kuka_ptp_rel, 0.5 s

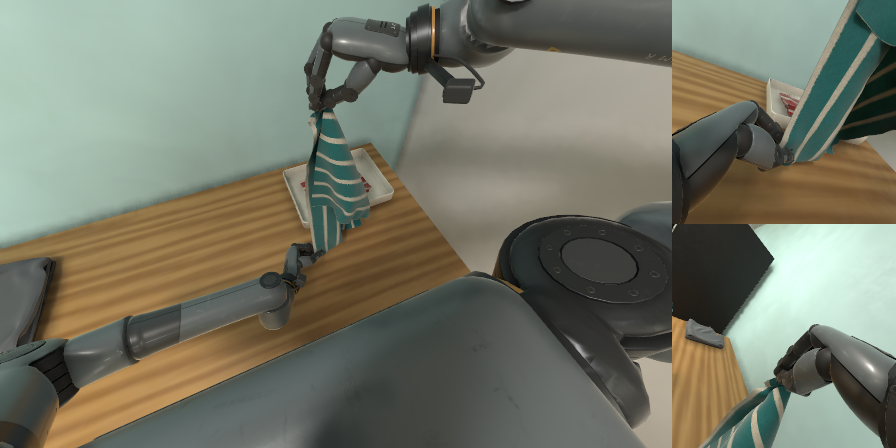R joints 75 123 -50 144 159 -21 -35, 438 -129 1298, 32 47 -82, 47 67 57, 0, tips 16 43 122, 24 49 124, 6 49 125, -13 47 121. L joints 37 42 -85 115 150 48 -22, 406 -86 866, 18 -84 -51, -98 -20 0, 0, tips 17 -39 124, 24 -53 126, 6 -52 127, -13 -48 121. Torso joints 746. Base. Head -22 58. Camera 115 -26 1486, 49 -20 -85, -38 -93 0

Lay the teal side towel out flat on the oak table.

R: PTP_REL {A1 -0.09, A2 -0.16, A3 -0.08, A4 -0.17, A5 -0.07, A6 -0.03, A7 -0.07}
L: PTP_REL {A1 0.06, A2 -0.08, A3 0.01, A4 -0.15, A5 0.11, A6 -0.06, A7 -0.01}
SET_base({forward -20.3, left -2.8, turn_left 16.27})
